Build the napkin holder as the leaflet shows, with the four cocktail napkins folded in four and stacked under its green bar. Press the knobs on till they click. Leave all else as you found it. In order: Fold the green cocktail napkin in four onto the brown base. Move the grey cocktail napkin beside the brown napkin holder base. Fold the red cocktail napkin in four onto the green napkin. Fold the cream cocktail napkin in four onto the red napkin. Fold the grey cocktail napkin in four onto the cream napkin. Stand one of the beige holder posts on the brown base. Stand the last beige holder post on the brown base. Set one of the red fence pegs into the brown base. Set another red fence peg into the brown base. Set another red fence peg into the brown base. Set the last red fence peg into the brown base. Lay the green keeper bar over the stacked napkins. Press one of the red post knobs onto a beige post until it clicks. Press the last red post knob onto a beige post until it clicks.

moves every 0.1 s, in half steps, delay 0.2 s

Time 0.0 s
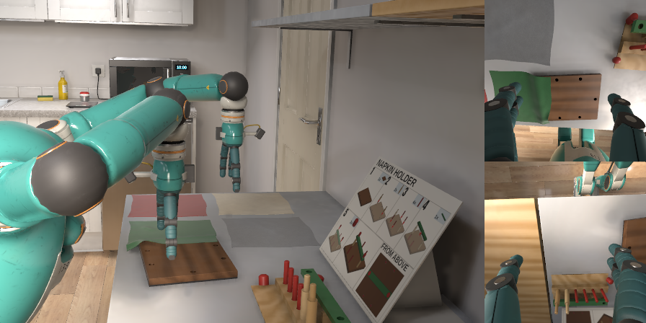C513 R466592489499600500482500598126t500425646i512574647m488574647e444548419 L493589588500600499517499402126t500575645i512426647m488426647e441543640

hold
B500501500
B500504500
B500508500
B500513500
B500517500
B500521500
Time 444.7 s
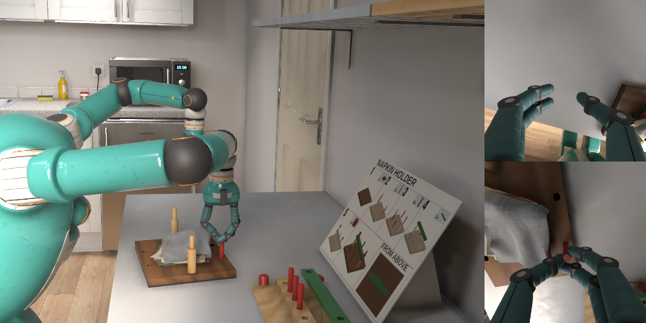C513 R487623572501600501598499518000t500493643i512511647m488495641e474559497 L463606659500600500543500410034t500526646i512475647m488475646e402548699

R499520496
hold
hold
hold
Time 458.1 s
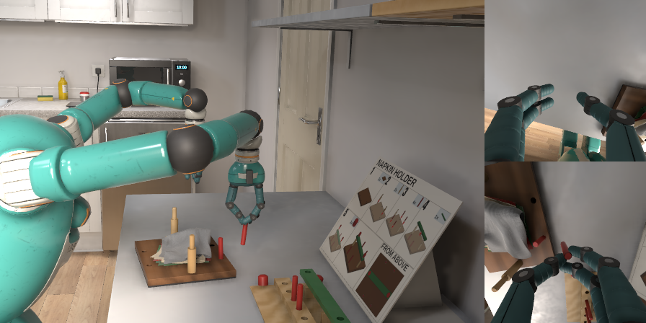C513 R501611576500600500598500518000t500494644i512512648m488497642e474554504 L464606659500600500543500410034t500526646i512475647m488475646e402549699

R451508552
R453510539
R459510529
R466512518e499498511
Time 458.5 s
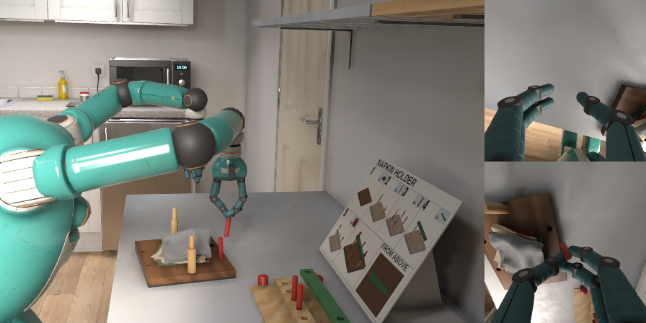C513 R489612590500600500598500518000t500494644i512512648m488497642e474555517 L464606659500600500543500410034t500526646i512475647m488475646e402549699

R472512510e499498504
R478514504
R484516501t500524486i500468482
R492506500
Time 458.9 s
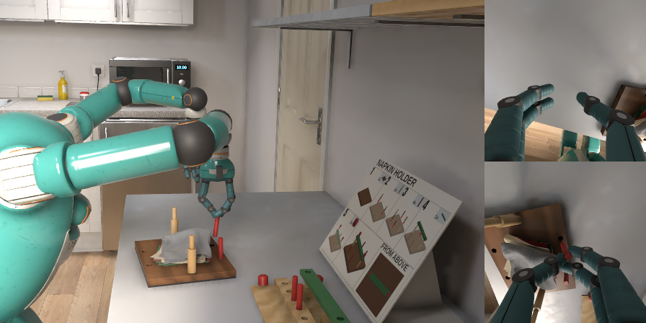C513 R483615593500600500598500518000t500494644i512512648m488497642e474554518 L464606658500600500543500410034t500526646i512475647m488475646e402548699

hold
R500500500
hold
R500500500502500499500
R498504499505500494500
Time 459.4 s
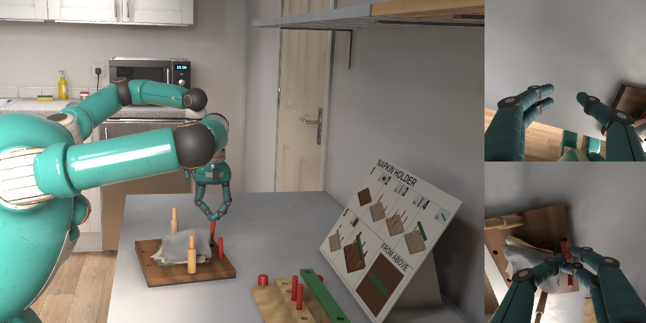C513 R481616593500600500598500518000t500494644i512512648m488497642e474555518 L464606659500600500543500410034t500526646i512475647m488475646e402548699

R495510497506500492500
R495514497507500489500
R495512497507500489500
R495512497507500489500
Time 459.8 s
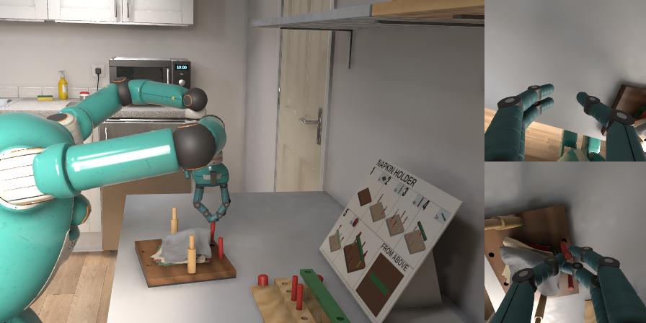C513 R481618593505600504598494518000t500494644i512512648m488497642e474556516 L464606659500600500543500410034t500526646i512475647m488475646e402548699

R495512497507500489500
hold
hold
hold
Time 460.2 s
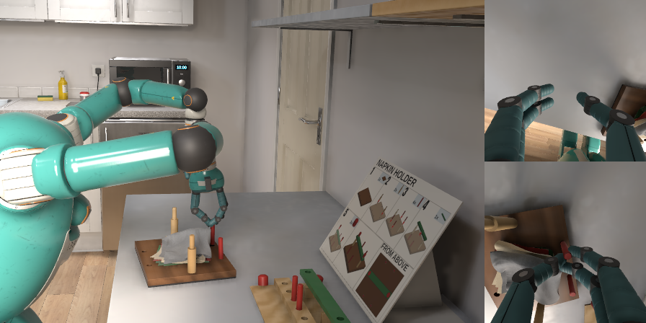C513 R480620592512599508598487517000t500494644i512512648m488497642e475556513 L464606658500600500543500410034t500526646i512475647m488475646e402548699

R500502500t500528481i500464477m500484490
R500504500t500530480i500463476m500483489
R500506500
R500506500
R500506500
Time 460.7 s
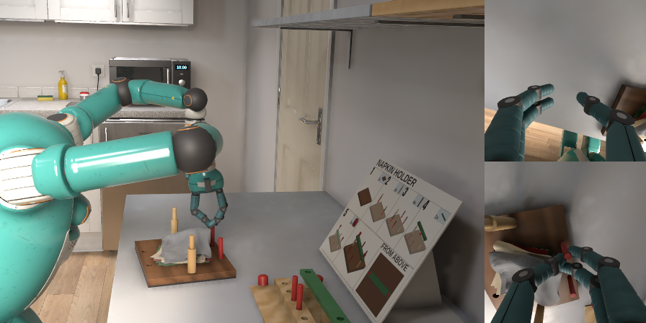C513 R480621592512599508598487517000t500494644i512512647m488496641e475557513 L464606659500600500543500410034t500526646i512475647m488475646e402548699

R500506500
R500508500
R500510500
R498510501
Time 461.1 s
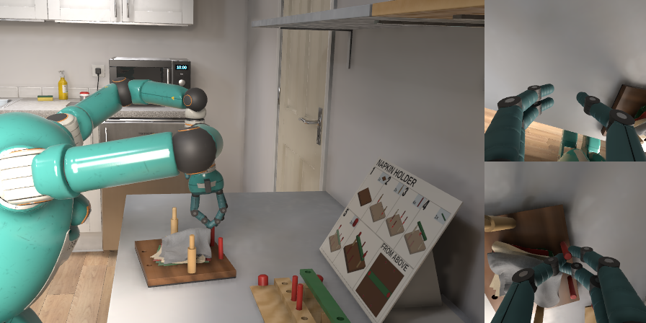C513 R480621592512599508598486517000t500494644i512512647m488496641e475557513 L463606659500600500543500410034t500526646i512475647m488475646e402548699

R498510499
R499510498500500500500
R499512498
R499512498e500498500
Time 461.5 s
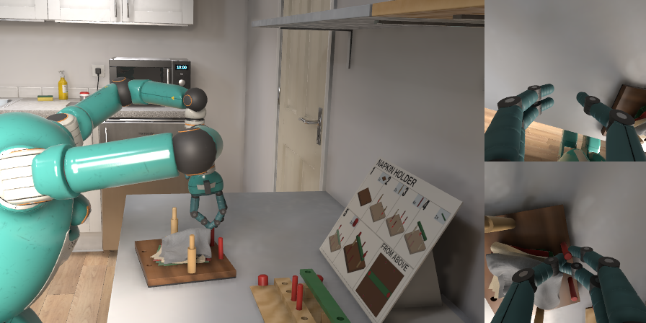C513 R480622593512599509598486517000t500494644i512512647m488496641e475557513 L463606659500600500543500410034t500526646i512475647m488475646e402548699

R499514498t500529481i500462475
R501512496
R501512498t500533476i500467482
R499514498
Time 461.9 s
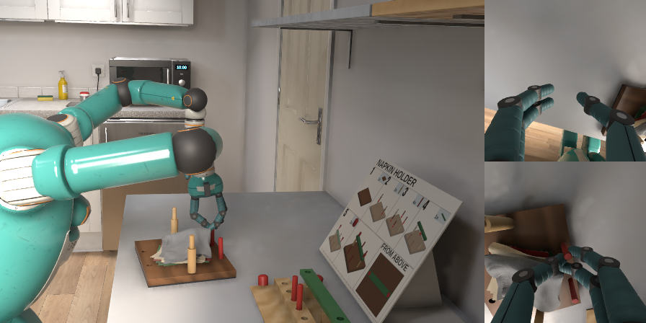C513 R480623592513599509598486517000t500494644i512512647m488496641e475557512 L463606659500600500543500410034t500526646i512475647m488475646e402548699

R499514498
R499512498
R499512498
R499514498
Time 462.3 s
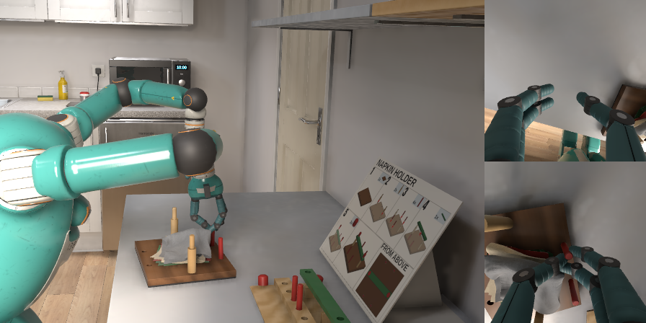C513 R480624592513599509598486517000t500495643i512513648m488496641e475558512 L463606659500600500543500410034t500526646i512475647m488475646e402548699

R499514498
R499514498
R499516498
hold
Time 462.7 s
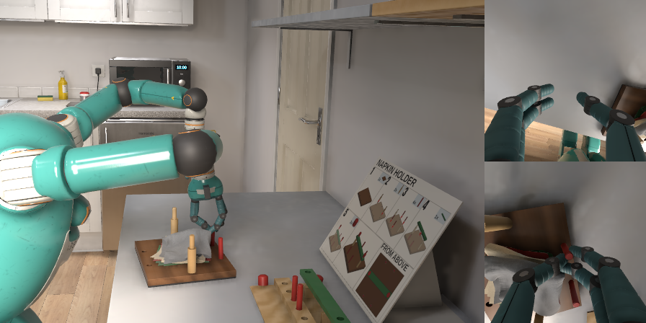C513 R480625592513599509597486517000t500496643i512514648m488496641e475558512 L463606659500600500543500410034t500526646i512475647m488475646e402548699

hold
hold
R501510498t500529479m500485490
R500506500t500519487i500473487m500493495
R500502500t500499498i500491495m500510502
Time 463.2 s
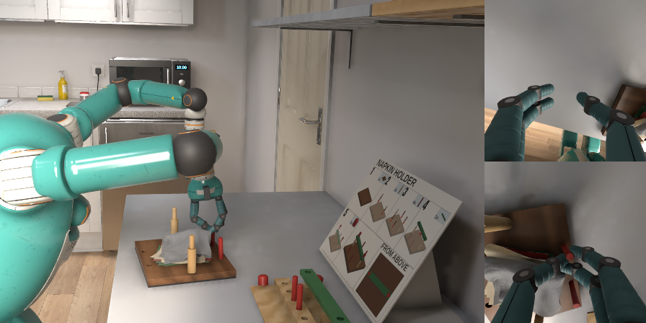C513 R480625592513599509597486517000t500497642i512515648m488496641e475558512 L463606659500600500543500410034t500526646i512475647m488475646e402548699

R502500501t500484503i500504498m500522505
R502500501t500482503i500506498m500521505
R502498501t500483503i500507499
R504496501t500493501i500504500
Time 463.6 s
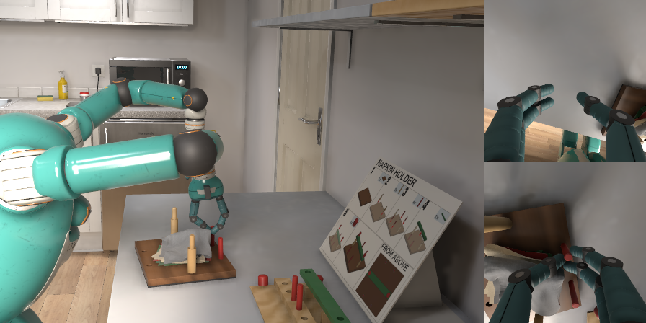C513 R480625593512599509598486517013t500484645i512517646m488513645e475558513 L464606659500600500543500410034t500526646i512475647m488475646e402548699

R504494501t500499500
R502488499t500502500
R502480499
R502472499
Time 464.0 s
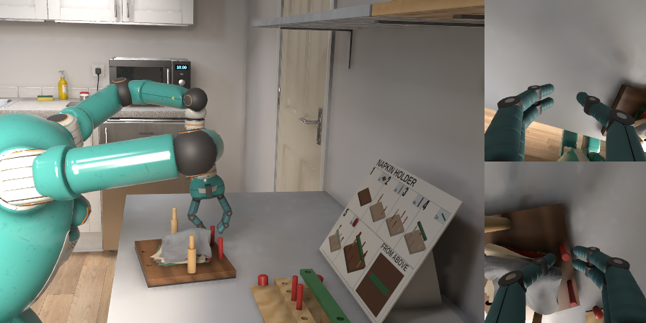C513 R481624593512599509598486517025t500477645i512520646m488519646e475558513 L464606659500600500543500410034t500526646i512475647m488475646e402548699

R504466499
R509468495496500507500
R514472492491500513500
R511484495
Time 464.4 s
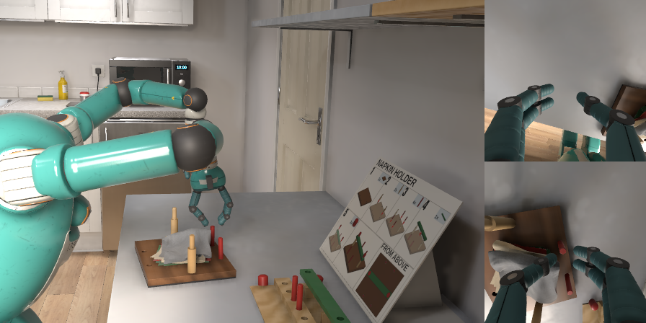C513 R482617592510599507598489517024t500479645i512520646m488519646e474555513 L463606659500600500543500410034t500526646i512475647m488475646e402548699

R504496499497500503500
hold
hold
hold
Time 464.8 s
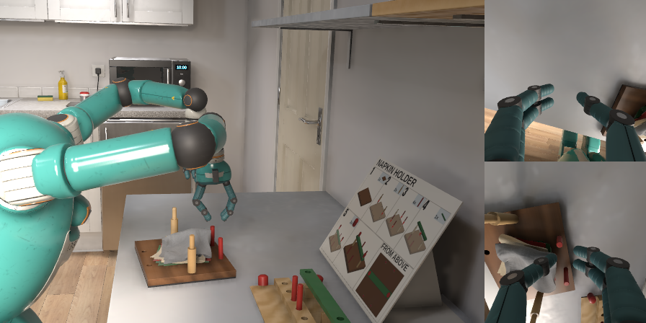C513 R483615591506600504598493518024t500479645i512520646m488519646e474554514 L464606659500600500543500410034t500526646i512475647m488475646e402548699

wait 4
R511492486496500507500
R523484470491500513500
R536484452e498490471
R542490437497500503500
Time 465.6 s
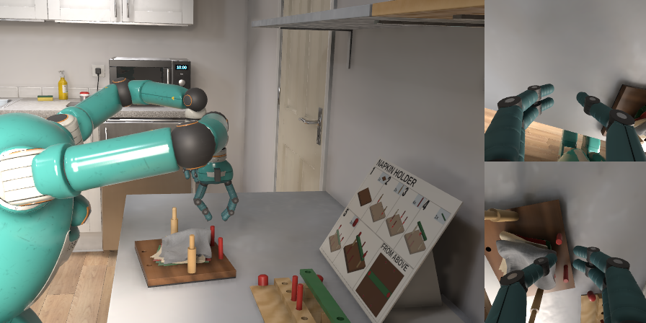C513 R485614589503600502598497518024t500479645i512520646m488519646e474554514 L463606659500600500543500410034t500526646i512475647m488475646e402548699

R546494424
R550498414
R553498411
R553498411
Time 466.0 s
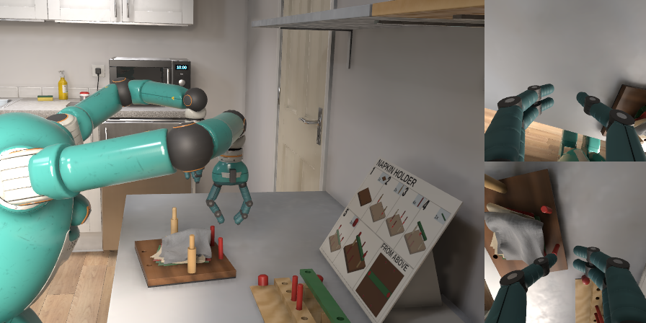C513 R494612575500600500598500518024t500479645i512520646m488519646e474554505 L464606659500600500543500410034t500526646i512475647m488475646e402548699

R552496414e484498440
R552496414e484498446
R551496412e483498451
R553498411
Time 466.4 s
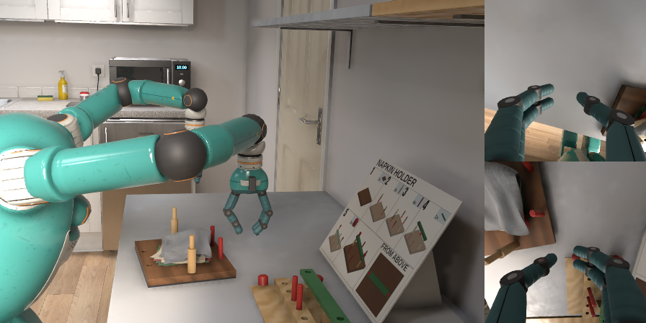C513 R506611554500600501598500518024t500479645i512520646m488519646e470555488 L463606659500600500543500410034t500526646i512475647m488475646e402548699

R554500413
R552498414
R549500419
R545502426
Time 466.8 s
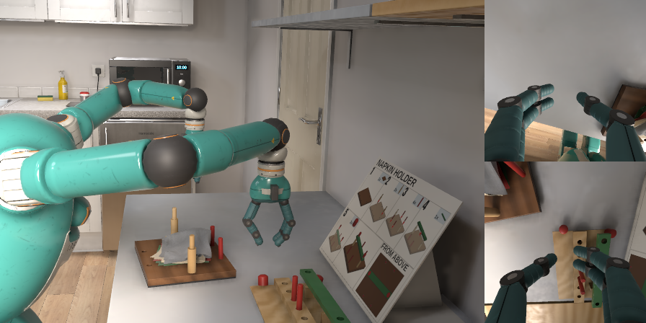C513 R517611535500600501598500518024t500479645i512520646m488519646e467556479 L464606659500600500543500410034t500526646i512475647m488475646e402548699

R537508441
R530512454
R525516465
R522516475
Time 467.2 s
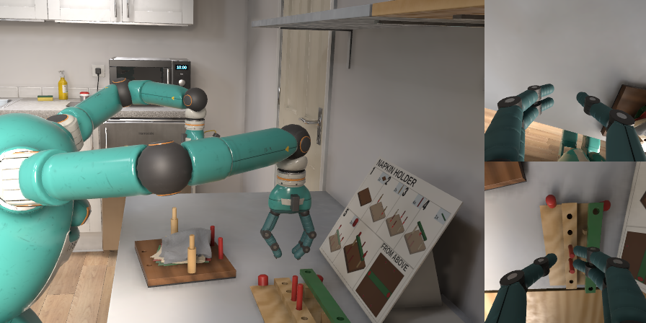C513 R526612521500600501598500518024t500479645i512520646m488519646e466558476 L464606659500600500543500410034t500526646i512475647m488475646e402548699

R513510488
hold
hold
hold
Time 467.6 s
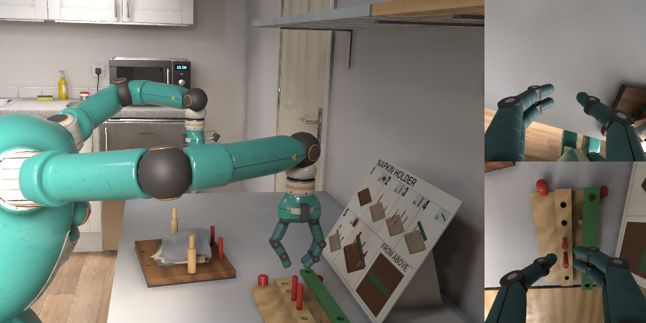C513 R529614518500600501598500518024t500479645i512520646m488519646e466559476 L464606659500600500543500410034t500526646i512475647m488475646e402548699

R499510496504500493500e490496482
R497520497509500487500
R494524495512500484500
R495522497512500484500
R498522499
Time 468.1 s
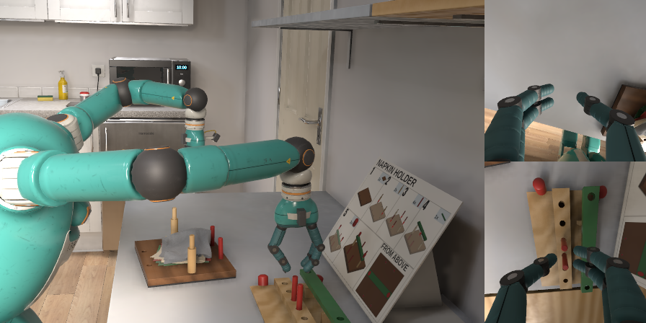C513 R528618517508600506598491517024t500479645i512520646m488519646e463559470 L464606658500600500543500410034t500526646i512475647m488475646e402548699

R500524500
R502524499
R500522500
R500512500
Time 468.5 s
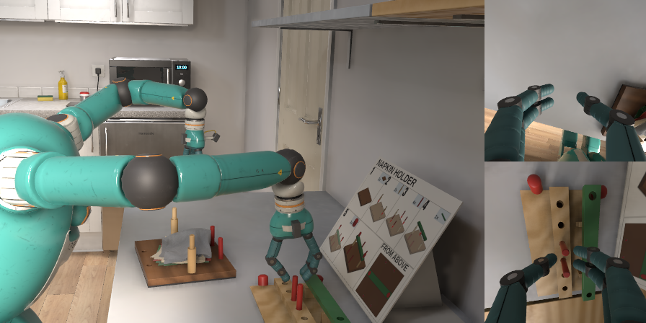C513 R528622517512599509598487517024t500479645i512520646m488519646e461561467 L464606659500600500543500410034t500526646i512475647m488475646e402548699

hold
hold
Rt500504500i500497500m500496500
Rt500505500i500496500
Rt500505500m500495500
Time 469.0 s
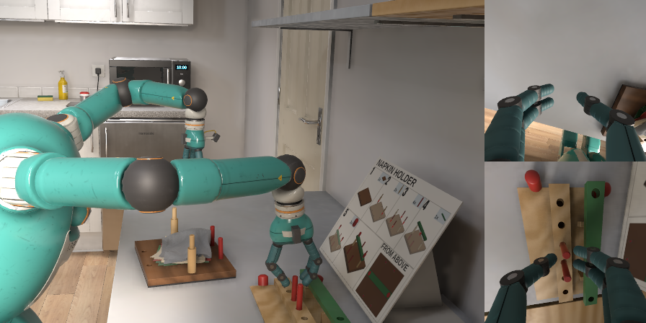C513 R528624517512599509598487517023t500480646i512520646m488519646e461562467 L464606659500600500543500410034t500526646i512475647m488475646e402548699

Rt500505500i500496500m500495500
Rt500505500i500496500m500495500
Rt500505500i500496500m500495500
Rt500505500i500496500m500495500
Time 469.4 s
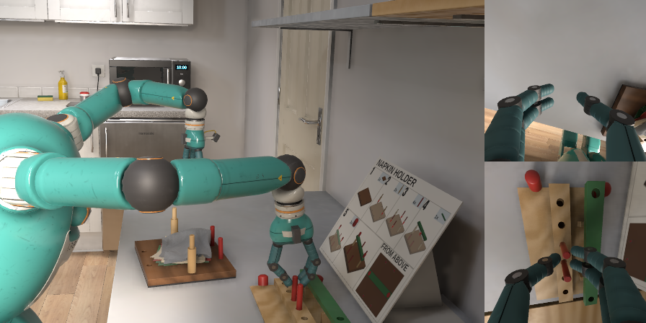C513 R528624517512599509598487517012t500485646i512516646m488513646e461562467 L464606659500600500543500410034t500526646i512475647m488475646e402548699

Rt500505500i500496500m500495500
Rt500500499i500501500m500495500
Rt500502499i500499500m500499500
Rt500512494i500490496m500493496
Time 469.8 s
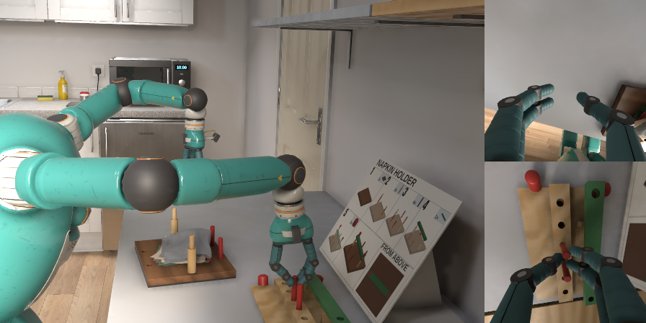C513 R528624517512599509598487517004t500490646i512513647m488508647e461562467 L464606659500600500543500410034t500526646i512475647m488475646e402548699

Rt500523488i500481492m500485492
Rt500528482i500475487m500480488
Ri500479489m500483490
Rt500520487i500484492
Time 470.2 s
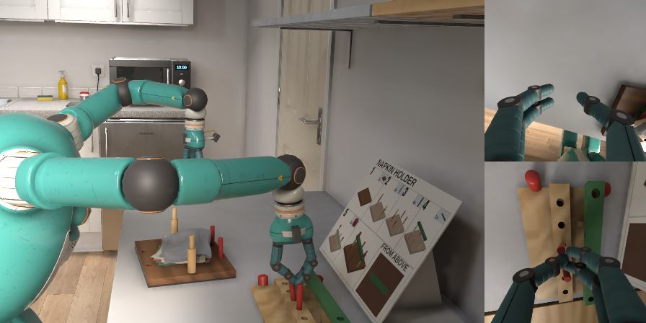C513 R528624517512599509598487517000t500500641i512505643m488502644e461562467 L464606659500600500543500410034t500526646i512475647m488475646e402548699

Rt500518488
Rt500518488
Ri500485492m500484491
Rt500509494i500492496m500492495
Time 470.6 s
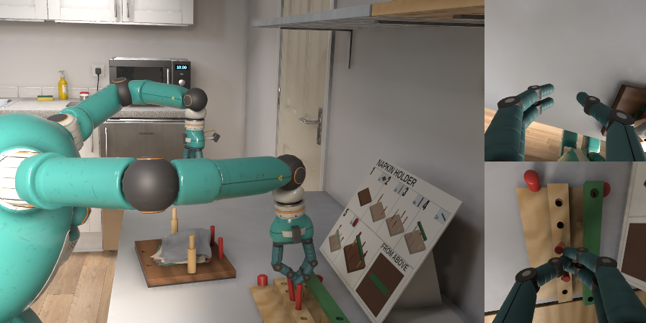C513 R528624517512599509598487517000t500501640i512504643m488502643e461562467 L464606659500600500543500410034t500526646i512475647m488475646e402548699

Rt500491502i500506501m500507501
Rt500478504i500516503m500519503
Rt500478504i500516503m500519503
hold
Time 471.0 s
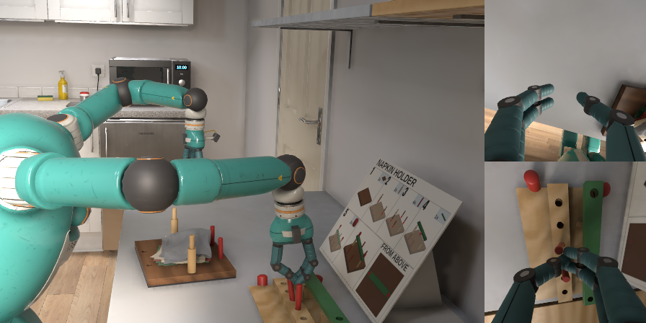C513 R528624517512599509598487517000t500493642i512510644m488508644e461562467 L464606659500600500543500410034t500526646i512475647m488475646e402548699

Rm500506501
hold
Rm500499500
Rm500499500
Rt500501500
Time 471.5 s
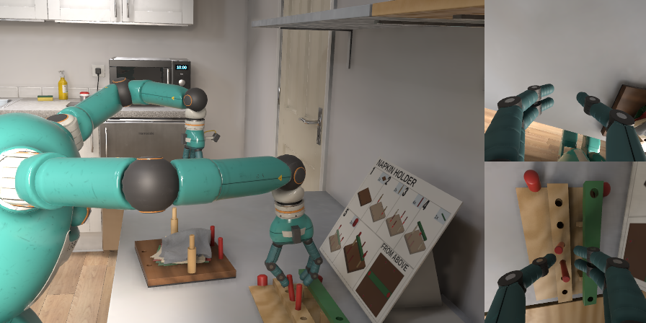C513 R528624517512599509598487517026t500477645i512521646m488521647e461562467 L464606659500600500543500410034t500526646i512475647m488475646e402548699

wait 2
R497500503493500498500
R493500506488500495500
R493500511486502494500
R493498511484502494500
R492498509484500496500
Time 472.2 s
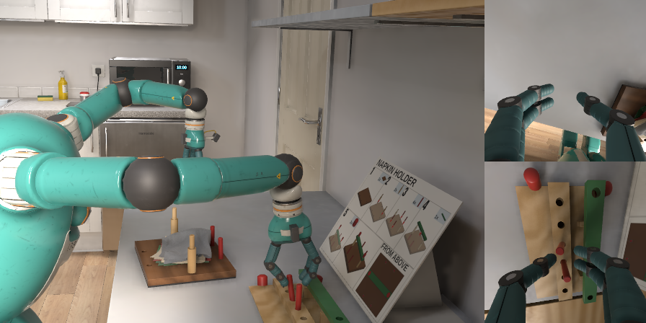C513 R527624518514599503597486518025t500478645i512521646m488521647e462561468 L464606659500600500543500410034t500526646i512475647m488475646e402548699

R493500506486500496500
R497500503491502497500
hold
hold
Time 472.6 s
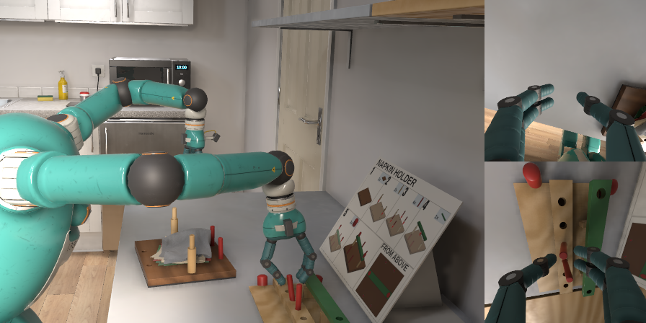C513 R526624519517598492597484519025t500478645i512521646m488521647e463560471 L464606659500600500543500410034t500526646i512475647m488475646e402548699

hold
R499500502t500504500i500495500m500495500
hold
R499500502i500495500m500495500
Rt500504501i500495500m500495500
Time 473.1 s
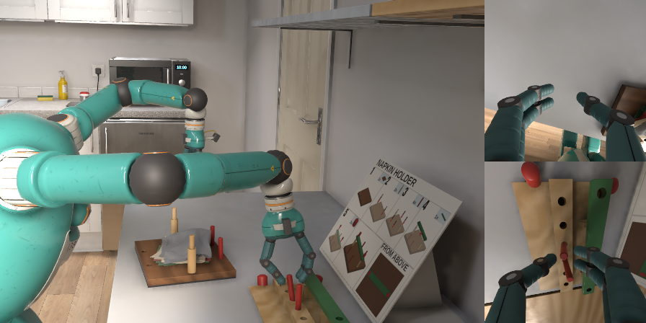C513 R526624519518598491597484518024t500479645i512520647m488520647e464560471 L464606659500600500543500410034t500526646i512475647m488475646e402548699

Ri500495500m500495500
Rt500504500i500495500m500495500
Rt500506500i500495500m500495500
Ri500495500m500495500
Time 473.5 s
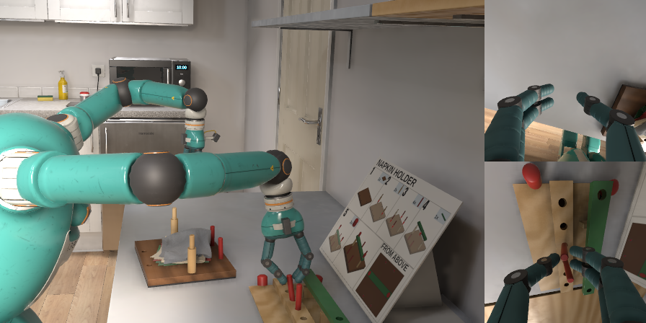C513 R526624520518598491597484518011t500484646i512513647m488513647e464560471 L464606659500600500543500410034t500526646i512475647m488475646e402548699

Rt500501500i500499500m500495500
Rt500502499i500498499m500499499
Rt500513494i500490495m500492496
Rt500524487i500481491m500484491
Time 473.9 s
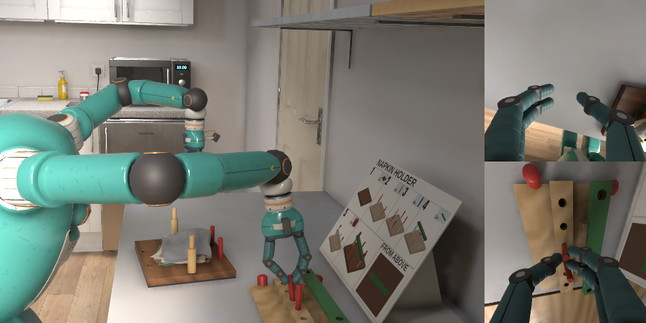C513 R526624520518598491597484518004t500488646i512511647m488508647e464560471 L464606659500600500543500410034t500526646i512475647m488475646e402548699

Rt500529482i500475487m500480489
Rt500526484i500473486
Rm500488493
Rt500524485
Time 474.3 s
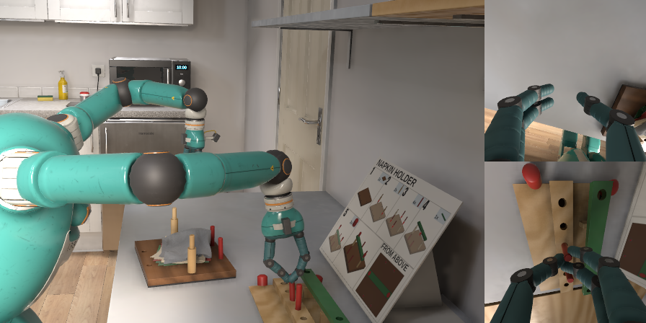C513 R526624520518598491597484518000t500493644i512511647m488498642e464560471 L464606659500600500543500410034t500526646i512475647m488475646e402548699

hold
R500494500i500472485
R498488501
R499484502
R499484502e499488502
